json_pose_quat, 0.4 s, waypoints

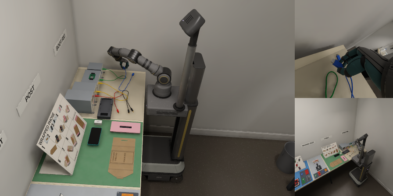R 377 -330 86, -1 -2 -100, -95 -32 1, 10, tips 12 27 104, 20 51 106, 5 48 104. Base. Camera 264 1514 1314, -5 -76 -65, -100 0 8
{"arm": {"position": [0.377, -0.330, 0.086], "rotation": [0.012, 0.813, -0.582, 0.005], "gripper": 0.010, "thumb": [0.012, 0.027, 0.104], "index": [0.020, 0.051, 0.106], "middle": [0.005, 0.048, 0.104]}, "base": [0.000, 0.000, 0.000]}

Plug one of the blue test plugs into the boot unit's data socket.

{"arm": {"position": [0.421, -0.289, 0.093], "rotation": [0.031, 0.942, -0.333, 0.021], "gripper": 0.000, "thumb": [0.014, 0.034, 0.102], "index": [0.019, 0.044, 0.104], "middle": [0.005, 0.047, 0.103]}}
